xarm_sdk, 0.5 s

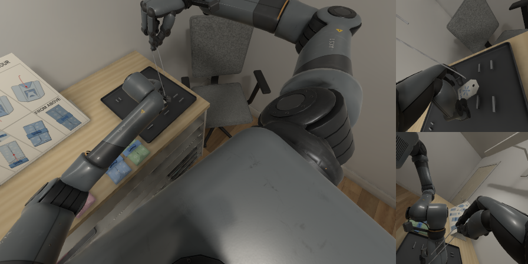R 518 -189 1161, 4 51 -86, 5 86 51, 0, tips 15 41 123, 24 48 124, 6 45 63, -14 43 56. L 553 -149 909, 14 10 -98, -74 67 -4, 19, tips 17 -22 107, 26 -70 109, 6 -45 63, -13 -42 57. Base. Camera 100 -39 1419, 36 -27 -89, -61 -79 0
right.set_servo_cartesian([518.3, -189.2, 1161.0, 149.4, 0.6, 176.6])
right.set_gripper_position(0)
right.move_thumb(14.7, 41.5, 123.0)
right.move_index(23.6, 48.1, 124.0)
right.move_middle(5.6, 44.8, 63.4)
right.move_ring(-13.5, 42.5, 56.3)
left.set_servo_cartesian([553.0, -149.5, 908.6, -177.7, 9.7, -131.5])
left.set_gripper_position(165)
left.move_thumb(17.3, -22.3, 107.4)
left.move_index(26.1, -70.0, 109.0)
left.move_middle(5.6, -44.9, 63.5)
left.move_ring(-13.5, -42.1, 57.0)
base.move(0.0, 0.0, 0.0)

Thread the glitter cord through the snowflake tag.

right.set_servo_cartesian([518.3, -189.1, 1161.0, 149.4, 0.6, 176.6])
right.move_thumb(18.0, 52.4, 119.2)
right.move_index(22.9, 37.7, 119.3)
right.move_middle(5.6, 44.8, 63.3)
right.move_ring(-13.4, 42.1, 56.3)
left.set_servo_cartesian([553.0, -149.4, 908.6, -177.7, 9.7, -131.5])
left.set_gripper_position(31)
left.move_thumb(18.2, -25.9, 106.1)
left.move_index(26.0, -65.7, 107.0)
left.move_middle(5.6, -44.9, 63.4)
left.move_ring(-13.3, -41.4, 57.5)
